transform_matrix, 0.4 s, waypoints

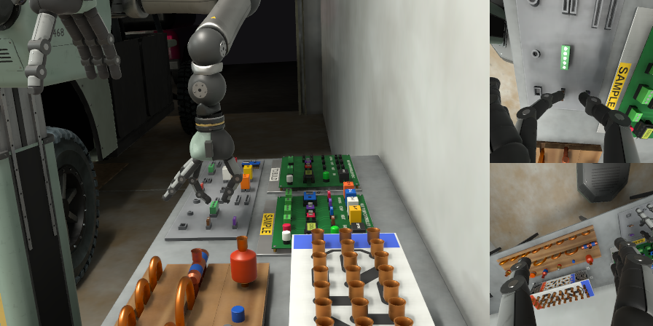R 404 -360 374, 0 0 -100, 0 100 0, 126, tips 0 -75 145, 23 74 147, 0 74 147, -23 74 147. L 445 -4 70, 0 1 -100, 95 30 0, 22, tips 0 21 145, 23 -102 129, 0 -19 146, -23 -102 129. Base. Camera 928 -999 448, -37 89 -27, 93 37 -6
right matrix: -1.000 0.000 -0.003 0.404 0.000 1.000 -0.001 -0.360 0.003 -0.001 -1.000 0.374; gripper: 0.126; thumb: 0.000 -0.075 0.145; index: 0.023 0.074 0.147; middle: 0.000 0.074 0.147; ring: -0.023 0.074 0.147
left matrix: -0.304 0.953 0.000 0.445 0.953 0.304 0.011 -0.004 0.010 0.004 -1.000 0.070; gripper: 0.022; thumb: 0.000 0.021 0.145; index: 0.023 -0.102 0.129; middle: 0.000 -0.019 0.146; ring: -0.023 -0.102 0.129
base: 0.000 0.000 0.000

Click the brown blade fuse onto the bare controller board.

right matrix: -1.000 0.000 -0.002 0.405 0.000 1.000 -0.002 -0.359 0.002 -0.002 -1.000 0.374
left matrix: -0.303 0.953 0.000 0.436 0.953 0.303 0.008 -0.033 0.008 0.002 -1.000 0.054
base: -0.001 0.000 0.000
